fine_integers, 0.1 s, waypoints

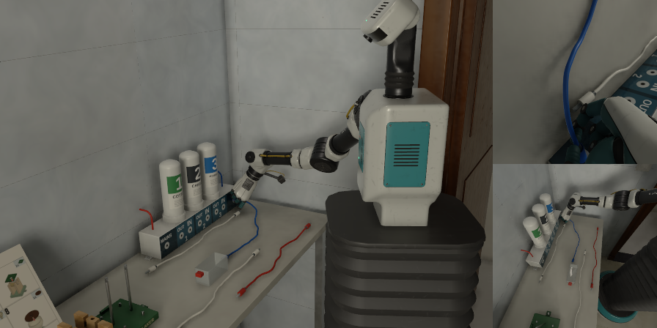R 458 -660 852, 43 -59 -68, 36 81 -47, 0, tips 21 39 104, 23 56 106, 7 45 63, -10 43 56, -22 41 51. Base. Camera 225 1166 1646, 10 -94 -33, -99 -9 -4
45789,-66035,85229,3035,24510,-7792,0,2069,3877,10402,2250,5556,10621,668,4509,6273,-1028,4316,5628,-2219,4136,5122,0,0,0

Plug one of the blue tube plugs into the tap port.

45571,-65855,85029,3017,24462,-7882,17,1930,4665,10035,2042,4745,10359,661,4541,6357,-1028,4293,5654,-2189,4134,5118,8,-3,6
